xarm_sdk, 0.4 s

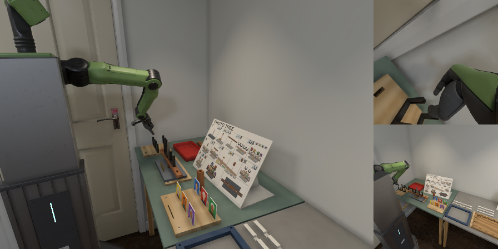R 344 -565 112, -5 -47 -88, 99 -11 0, 13, tips 14 27 124, 15 67 125, 6 43 74, -10 40 66. Base. Camera -990 -189 558, 86 -42 -28, -45 -89 -3
arm.set_servo_cartesian([343.8, -565.2, 111.8, 180.0, 28.4, 83.4])
arm.set_gripper_position(113)
arm.move_thumb(14.4, 27.2, 123.8)
arm.move_index(15.5, 67.0, 125.2)
arm.move_middle(6.5, 43.0, 74.0)
arm.move_ring(-9.6, 40.1, 65.5)
base.move(0.0, 0.0, 0.0)

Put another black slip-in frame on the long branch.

arm.set_servo_cartesian([343.1, -565.2, 94.2, 180.0, 28.5, 83.4])
arm.set_gripper_position(115)
arm.move_thumb(13.8, 26.6, 123.7)
arm.move_index(15.4, 66.7, 125.1)
arm.move_middle(6.5, 43.1, 74.2)
arm.move_ring(-9.6, 40.1, 65.6)
